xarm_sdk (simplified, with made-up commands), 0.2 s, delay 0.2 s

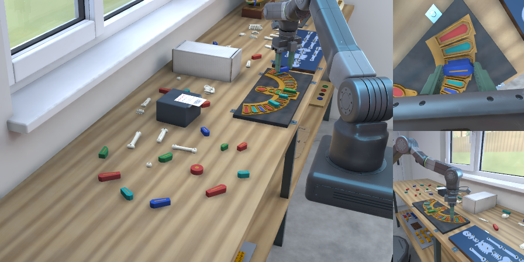R 403 -642 56, 0 1 -100, -62 -79 0, 51. Base. Camera 35 1392 833, 30 -83 -47, -94 -35 3
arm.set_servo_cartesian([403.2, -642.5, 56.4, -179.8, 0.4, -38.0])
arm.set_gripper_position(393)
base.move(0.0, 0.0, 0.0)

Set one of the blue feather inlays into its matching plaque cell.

arm.set_servo_cartesian([403.2, -643.0, 46.0, -179.8, 0.4, -38.1])
arm.set_gripper_position(327)
